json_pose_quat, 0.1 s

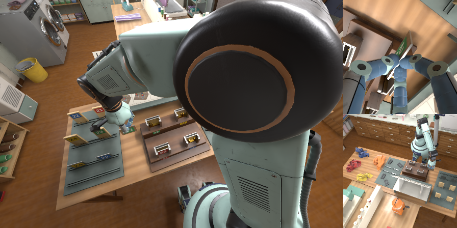R 328 357 227, 0 0 -100, 98 21 0, 1, tips 0 -9 147, 6 5 145, -7 5 146. Base. Camera 43 201 715, 55 -8 -83, -14 -99 0
{"arm": {"position": [0.328, 0.357, 0.227], "rotation": [0.001, 0.628, 0.778, 0.002], "gripper": 0.001, "thumb": [0.000, -0.009, 0.147], "index": [0.006, 0.005, 0.145], "middle": [-0.007, 0.005, 0.146]}, "base": [0.000, 0.000, 0.000]}

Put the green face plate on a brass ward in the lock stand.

{"arm": {"position": [0.351, 0.312, 0.236], "rotation": [0.002, 0.626, 0.780, 0.002], "gripper": 0.000, "thumb": [0.000, 0.002, 0.141], "index": [0.000, -0.001, 0.142], "middle": [-0.001, -0.002, 0.142]}}
